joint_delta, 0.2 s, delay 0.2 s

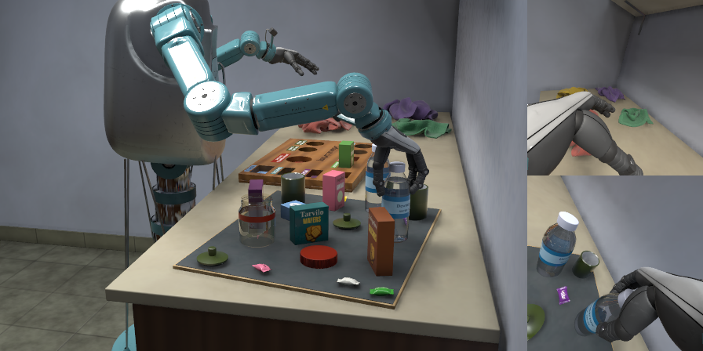R joints 29 56 -4 75 70 -68 -27, 517 -522 118, 0 0 -100, 97 26 0, 49, tips 15 12 124, 24 76 125, 6 76 125. L joints -25 46 38 138 33 -58 97, 429 430 247, 71 -41 -57, -50 -86 0, 96, tips 15 12 123, 21 -106 124, 4 -106 125. Torso joints 323. Base. Camera 231 -1663 484, 2 96 -28, 100 -2 -2

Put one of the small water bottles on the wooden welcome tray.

R531527503530509452533484t501517498i499491499m500491498 L499500501500500501499500
